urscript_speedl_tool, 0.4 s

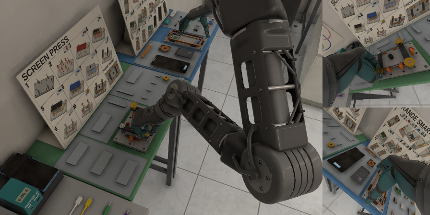R 159 711 1108, 0 100 -1, -98 0 21, 96, tips 15 -12 123, 21 106 124, 4 106 125, -13 107 122. L -35 743 577, 0 100 -1, 100 0 -10, 14, tips 21 -31 124, 24 -64 125, 9 -58 124, -10 -42 56. Base. Camera 801, 1 73 68, 100 -2 0

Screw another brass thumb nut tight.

speedl(in_tool([0.000, 0.000, 0.000, 0.00, 0.00, 0.00]), a=5) # right
rq_move(0) # right
set_thumb([0.000, 0.000, 0.000]) # right
set_index([0.000, 0.000, 0.000]) # right
set_middle([0.000, 0.000, 0.000]) # right
set_ring([0.000, 0.000, 0.000]) # right
speedl(in_tool([0.000, 0.001, -0.001, -0.01, 0.00, 0.06]), a=5) # left
rq_move(255) # left
set_thumb([-0.003, 0.002, 0.001]) # left
set_index([0.000, 0.002, -0.002]) # left
set_middle([0.001, -0.002, 0.001]) # left
set_ring([0.000, 0.000, 0.000]) # left
set_base([0.000, 0.000, 0.000])
